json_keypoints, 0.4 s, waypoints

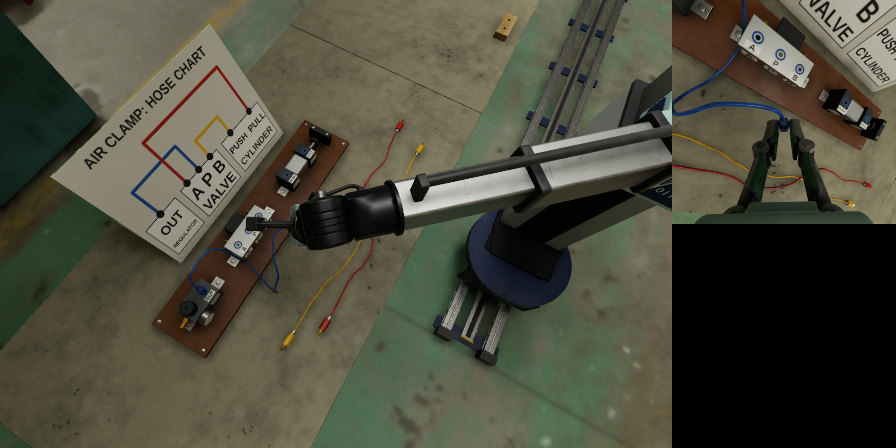R 579 -696 115, -13 -39 -91, -80 -50 33, 15. Base. Camera 773 -520 793, -34 -14 -93, -49 87 4
{"arm": {"points": [594.5, -649.1, 224.6, 592.5, -687.3, 109.5, 564.9, -704.7, 121.0]}, "base": [0.0, 0.0, 0.000]}

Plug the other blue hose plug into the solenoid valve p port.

{"arm": {"points": [617.8, -652.6, 223.0, 622.1, -714.7, 120.0, 603.3, -720.0, 124.3]}}
